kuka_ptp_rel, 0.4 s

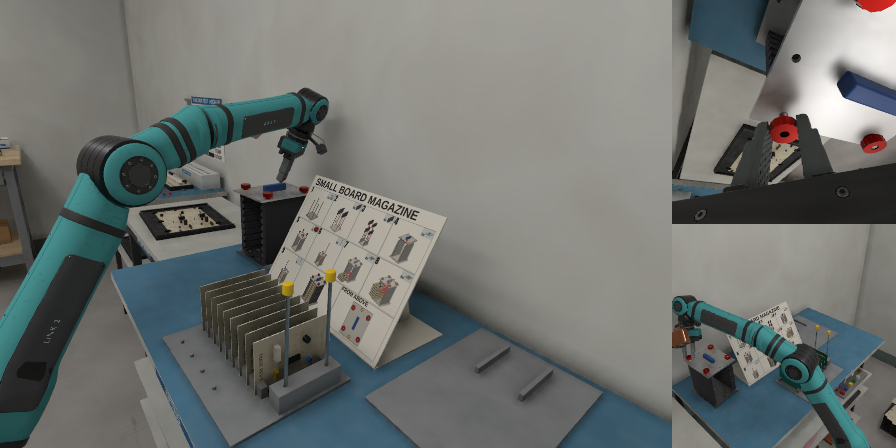R joints -5 29 54 21 106 -111, 880 153 226, -19 33 -93, -86 -50 0, 24. Base. Camera 120 -718 463, 72 61 -32, 66 -75 4

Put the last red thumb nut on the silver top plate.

PTP_REL {A1 -0.01, A2 -0.15, A3 0.50, A4 -0.03, A5 -0.34, A6 -0.12}
GRIP(15.3)
